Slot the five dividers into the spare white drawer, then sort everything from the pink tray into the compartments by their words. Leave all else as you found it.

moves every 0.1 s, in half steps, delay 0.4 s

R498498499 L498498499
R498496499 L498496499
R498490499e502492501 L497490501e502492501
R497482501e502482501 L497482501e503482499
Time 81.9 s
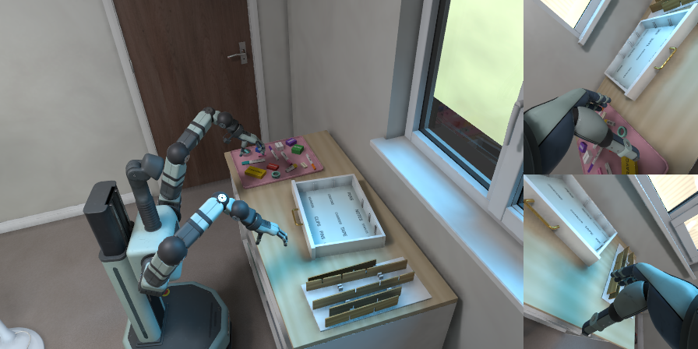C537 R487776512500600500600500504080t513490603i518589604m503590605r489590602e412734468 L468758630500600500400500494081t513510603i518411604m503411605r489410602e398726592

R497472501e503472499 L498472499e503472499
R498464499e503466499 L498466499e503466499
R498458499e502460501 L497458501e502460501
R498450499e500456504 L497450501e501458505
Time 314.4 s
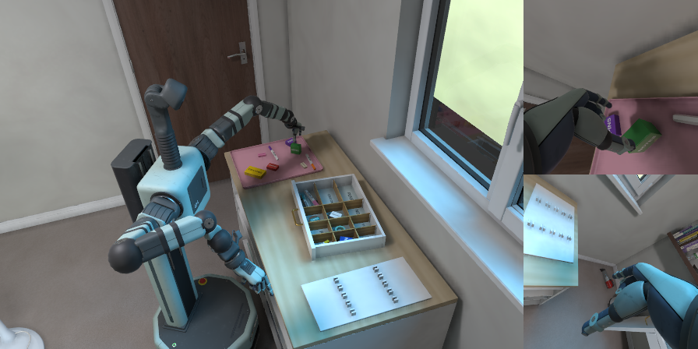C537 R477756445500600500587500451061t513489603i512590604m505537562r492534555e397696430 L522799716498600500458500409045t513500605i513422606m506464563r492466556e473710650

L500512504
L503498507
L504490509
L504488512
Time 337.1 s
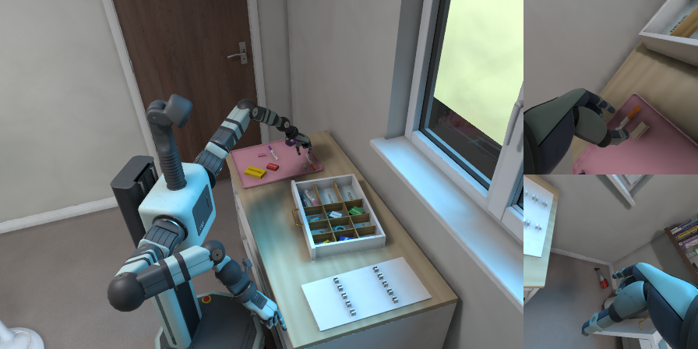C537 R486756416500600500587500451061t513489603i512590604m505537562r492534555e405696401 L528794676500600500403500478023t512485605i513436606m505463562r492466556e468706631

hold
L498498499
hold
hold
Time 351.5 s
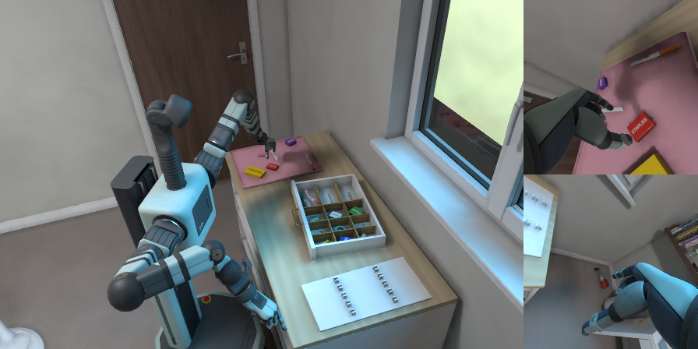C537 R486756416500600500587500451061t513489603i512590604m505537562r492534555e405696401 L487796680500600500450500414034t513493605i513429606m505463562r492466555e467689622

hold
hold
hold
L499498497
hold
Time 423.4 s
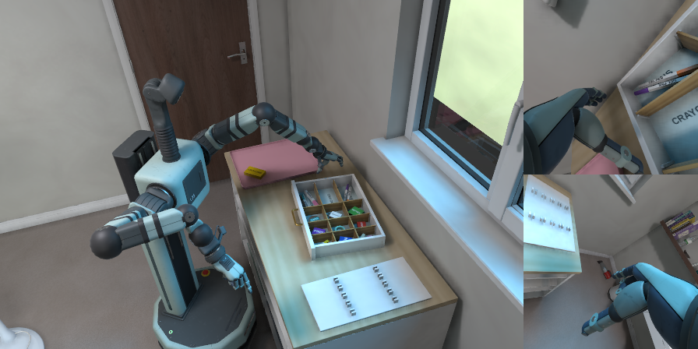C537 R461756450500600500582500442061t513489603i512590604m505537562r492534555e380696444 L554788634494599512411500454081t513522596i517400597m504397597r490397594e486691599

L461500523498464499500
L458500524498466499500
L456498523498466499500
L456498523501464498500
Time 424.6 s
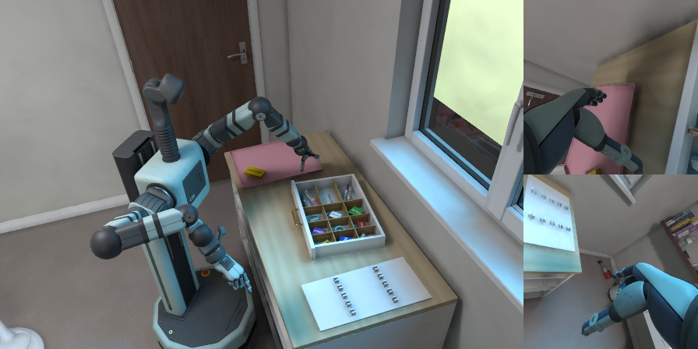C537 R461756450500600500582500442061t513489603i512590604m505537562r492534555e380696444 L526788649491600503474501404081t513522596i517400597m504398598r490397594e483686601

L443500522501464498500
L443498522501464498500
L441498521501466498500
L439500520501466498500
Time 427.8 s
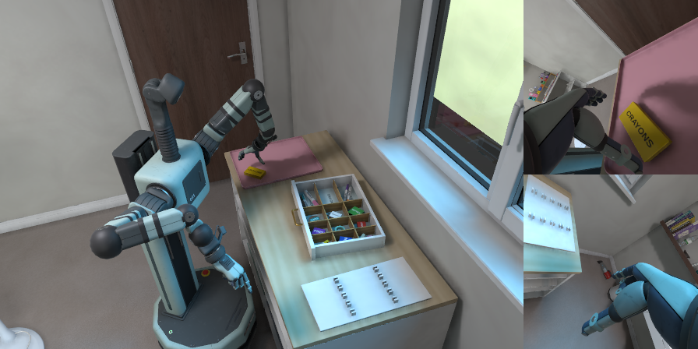C537 R461756450500600500582500442061t513489603i512590604m505537562r492534555e380696444 L464796669499600500587501450081t513522596i517400597m504398598r490397594e477684634

L502552501500502500500t500502499i500500501m500502502r500504503
L500544500t500502499i500498499m500499500
L498534499t500496502i500502501m500501500
L496524500t500499501i500503502m500503502
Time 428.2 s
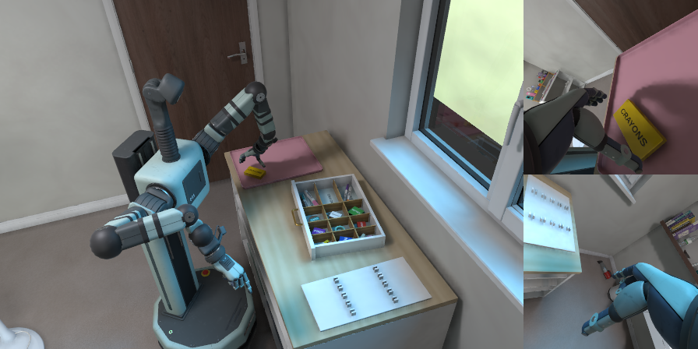C537 R461756450500600500582500442061t513489603i512590604m505537562r492534555e380696444 L465804669500600500587500450081t513519598i517402598m504399598r490397594e481691637

L497514501t500497502i500505503m500505503r500504503
L500506500t500497502i500505503m500504503r500505503
Li500505503m500504503r500505503
Li501500500m500504503r500506503
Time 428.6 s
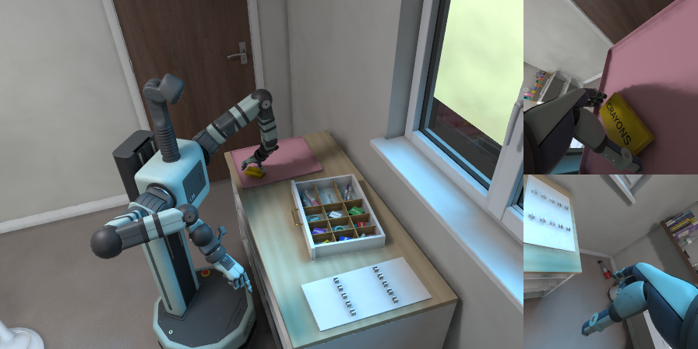C537 R462756450500600500582500442061t513489603i512590604m505537562r492534555e380696444 L466813669500600500586500449081t513520598i517401598m504399598r490400596e485699639

Lt500503499m500505503
Lm500506502r499500500
L497500501m500503501
Lt500493502i499503501m500500499r500501500
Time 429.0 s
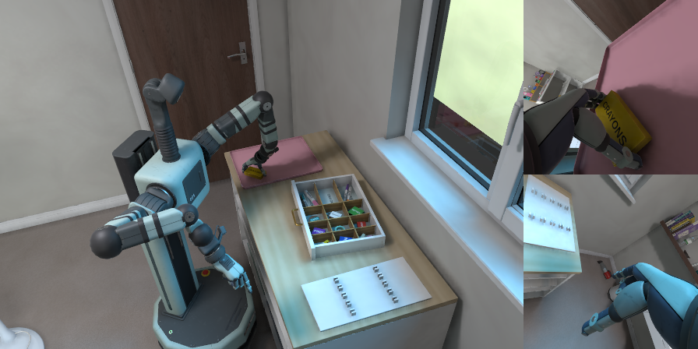C537 R461756450500600500582500442061t513489603i512590604m505537562r492534555e380696444 L466814669500600500586500449081t513518599i517404601m504404602r490405600e485700639

Lt500488504i499505502m500500499r500501500
Lt500485505i499506503m500502500
Lt499490503m500505501
Lt499492503i500506503r500502501
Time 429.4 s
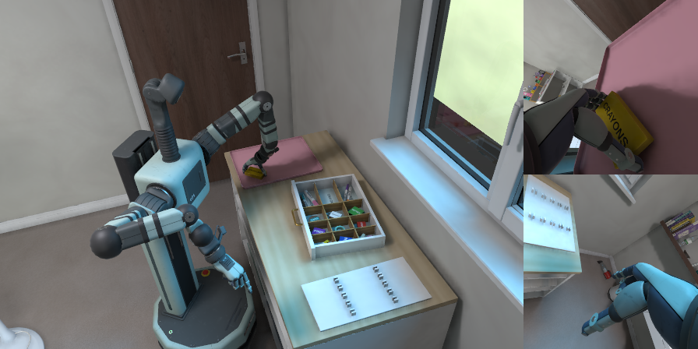C537 R461756450500600500582500442061t513489603i512590604m505537562r492534555e380696444 L466814669500600500586500449081t513521598i518404600m504408604r489406600e485700639

Li500507502
Lt499493502
L500492500
L500480500
L497458501
L497432501r500503501
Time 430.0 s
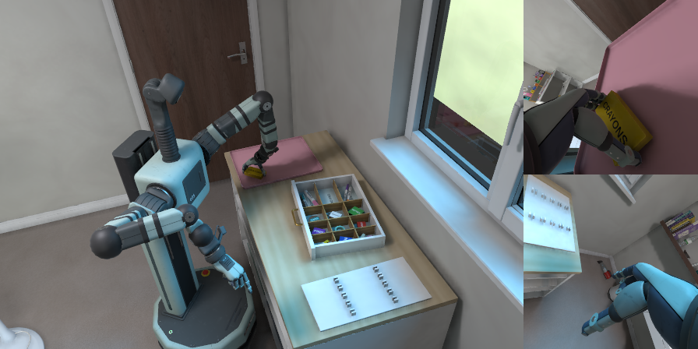C537 R461756450500600500582500442061t513489603i512590604m505537562r492534555e380696444 L465814669500600500586500449081t513516600i518406601m504407603r489407600e485700639

L505414496500502500500
L518406490500504500500
L539420477500510500500
L566452463500518500500
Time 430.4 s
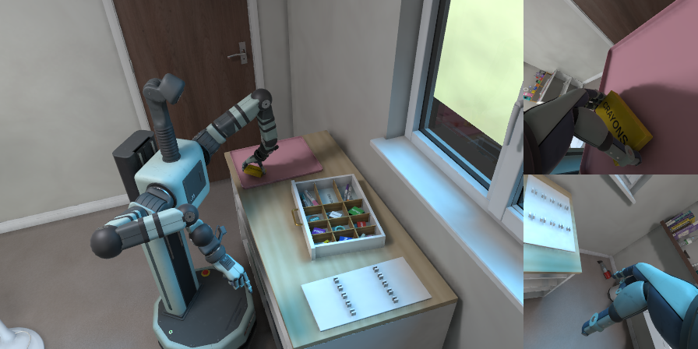C537 R462756450500600500582500442061t513489603i512590604m505537562r492534555e380696444 L466807670500600500586500449081t513515601i518406601m503407603r489406600e481691637

L584480452500522500500t497494502m500506502
L591494449499524502500
L591500449500526500500
L589502448500524500500
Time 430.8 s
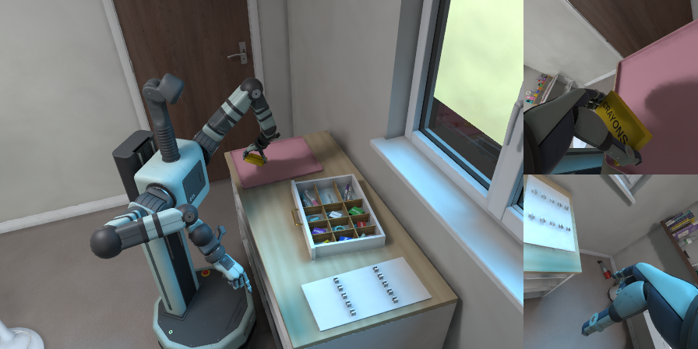C537 R461756450500600500582500442061t513489603i512590604m505537562r492534555e380696444 L472790666501600500583499444081t514515601i518406601m503407603r489407600e476678626

L587500447500524500500
L587500447498526499500
L588500446498526499500
L587500445500526500500
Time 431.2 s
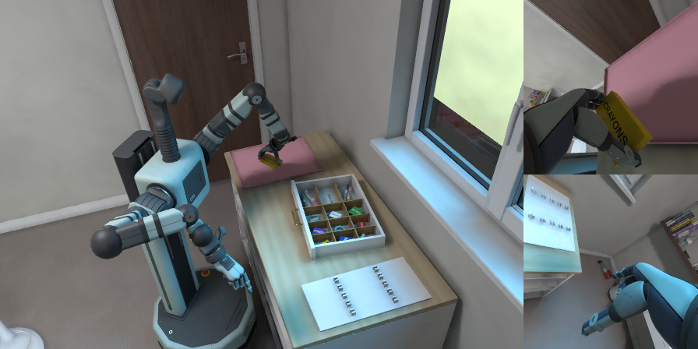C537 R462756450500600500582500442061t513489603i512590604m505537562r492534555e380696444 L493788654500600500571500430081t512516600i518406601m503407604r489407601e481682614

L584500441500528500500
L582500437500530500500
L580500436498530499500
L578500435498530499500t500493502i501505502
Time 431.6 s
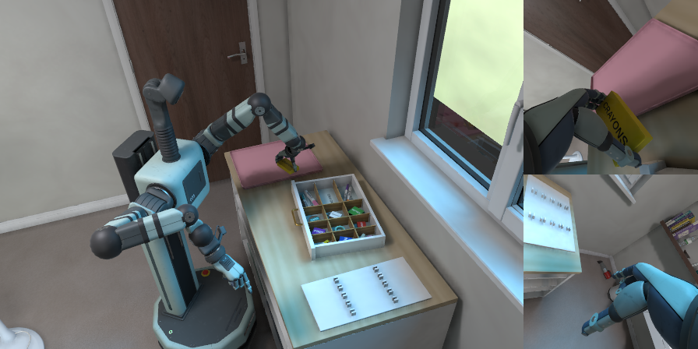C537 R461756450500600500582500442061t513489603i512590604m505537562r492534555e380696444 L513788642500600500556500417081t512516600i518406601m503407604r489407601e485688602

L578498435501530498500
L577498434501532498500
L569508439500530500500
L559524449498524499500
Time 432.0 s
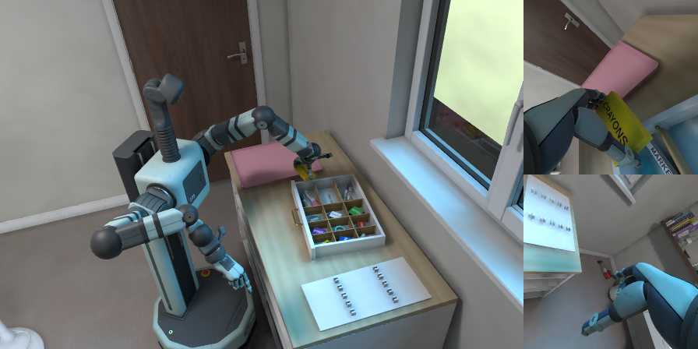C537 R461756450500600500582500442061t513489603i512590604m505537562r492534555e380696444 L531789628499600500536500407081t512516600i518406601m503407604r489407601e487696591

L541534466498516499500
L518534485
L504526498
hold
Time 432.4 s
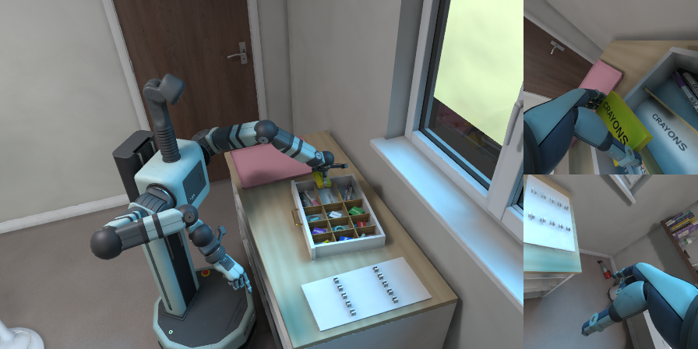C537 R461756449500600500582500442061t513489603i512590604m505537562r492534555e380696444 L548790614499600501514501401081t513516600i518406601m503407604r489407601e489708583

L498502503
L498498503500502500500
hold
L497498501
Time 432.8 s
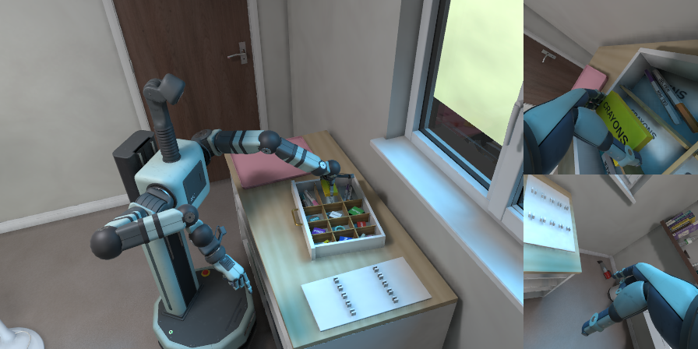C537 R461756450500600500582500442061t513489603i512590604m505537562r492534555e380696444 L552797610499600500509500400081t513516601i518406601m503407604r489407601e490714582

hold
Lt498494501i500505502r500504501
hold
hold
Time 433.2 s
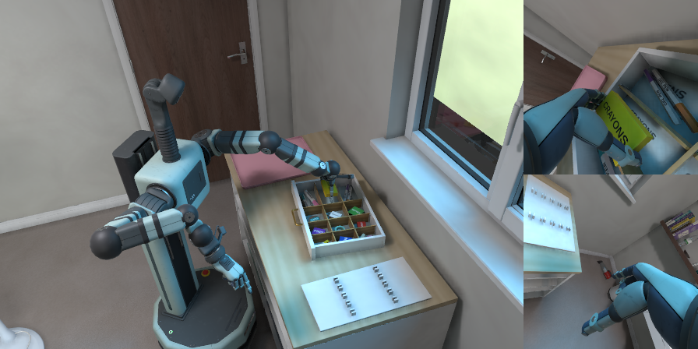C537 R461756450500600500582500442061t513489603i512590604m505537562r492534555e380696444 L552797610499600500508500400081t513516601i518406601m503407604r489407601e490714582

hold
L498500503
hold
L498498503
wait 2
L500512500498498499500
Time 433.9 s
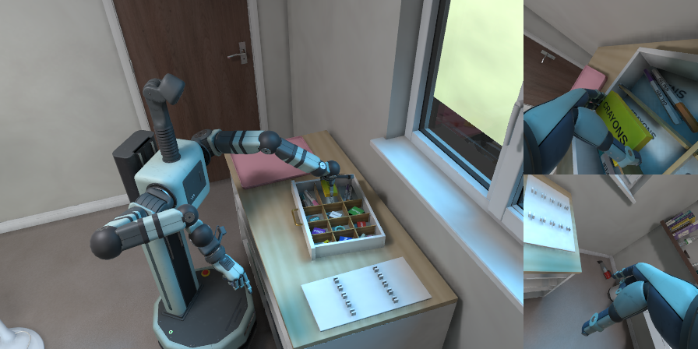C537 R461756450500600500582500442061t513489603i512590604m505537562r492534555e380696444 L552797610499600500508500400081t513515600i518406601m503407604r489407600e490714582

L502526497
L499538497498498499500
L498542499
L499540502
L498536503
L498530503
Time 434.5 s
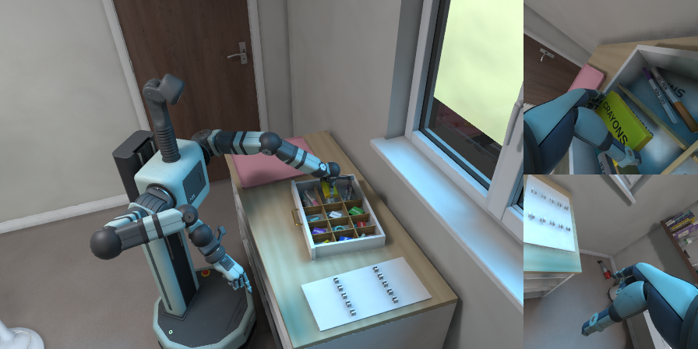C537 R461756450500600500582500442061t513489603i512590604m505537562r492534555e380696444 L553801610500600500509500400081t513515600i518406601m503407604r489407600e491718583

L497522501t498496501i500505502m500504501r501503501
L497512501t499499500i500502500m500501500r500501500
Lt500501500i500499500m500499500r500499500
hold
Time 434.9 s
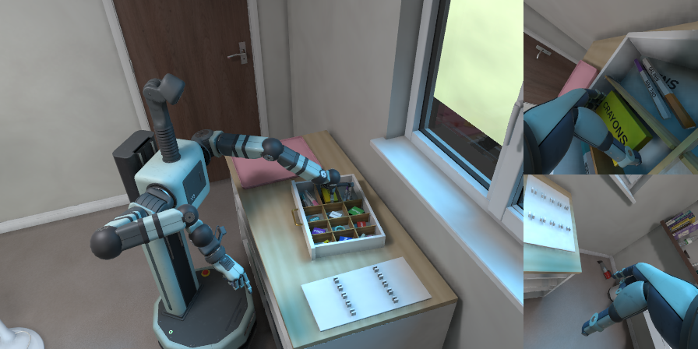C537 R461756450500600500582500442061t513489603i512590604m505537562r492534555e380696444 L553809610500600499510499401081t513515600i518406601m503407604r489407600e492725584

L499498502t500501499i500499499m500499499r500499499
Li500499499m500499499r500499499
Lt502503498i500497497m500497497r500497498
Lt501503498i500497498m500498498
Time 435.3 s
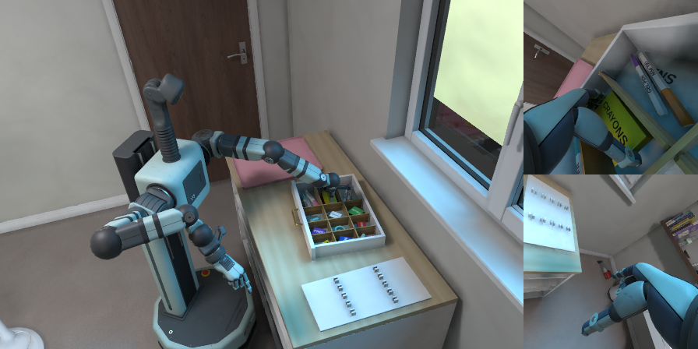C537 R461756450500600500582500442061t513489603i512590604m505537562r492534555e380696444 L552812610500600499510499400081t513517600i518404600m503406604r489406600e492726584

Lt499502499i500499499m500498498r500497498
Lm500497498r500497498
hold
hold
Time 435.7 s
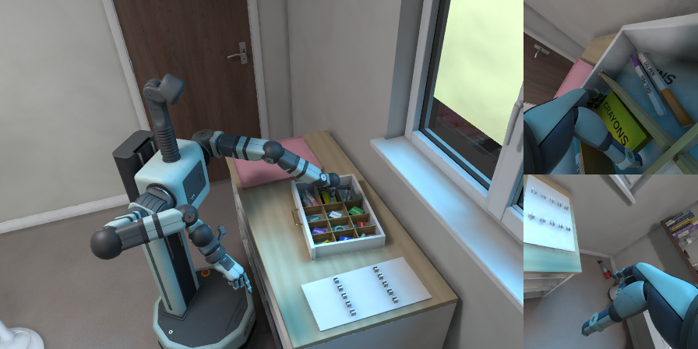C537 R461756450500600500582500442061t513489603i512590604m505537562r492534555e380696444 L553812610500600499510499400081t514519599i518402599m503404602r489404599e492726584

L499484502
L499466502
L497444501
L496426502
